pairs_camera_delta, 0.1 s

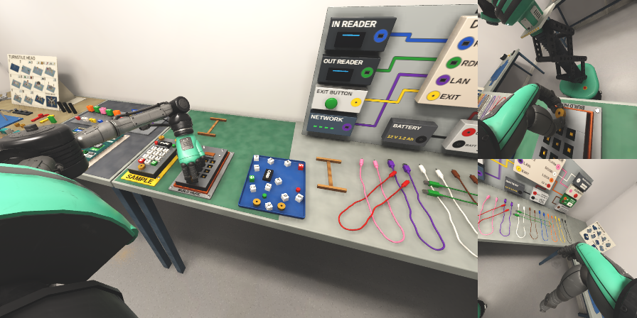R 482 149 22, 2 77 64, 79 -40 46, 96, tips 15 -12 123, 21 106 124, 4 106 125, -13 107 122, -28 104 102. L -158 57 646, 4 77 64, -36 -58 73, 14, tips 15 -33 124, 23 -63 125, 5 -62 125, -10 -41 57, -22 -41 51. Base. Camera 505, -3 -77 -64

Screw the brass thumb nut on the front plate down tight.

R: position x=+0 y=+0 z=+0 | L: position x=+0 y=-3 z=-2 rotation rx=-0.1 ry=-2.4 rz=-1.4 grip=-1 thumb thumb_x=+0 thumb_y=+1 thumb_z=+0 index index_x=+0 index_y=-1 index_z=+0 middle middle_x=+0 middle_y=-1 middle_z=+0 ring ring_x=+1 ring_y=+1 ring_z=+1 little little_x=+0 little_y=+1 little_z=+1 | base forward=+0 left=+0 turn_left=+0.0
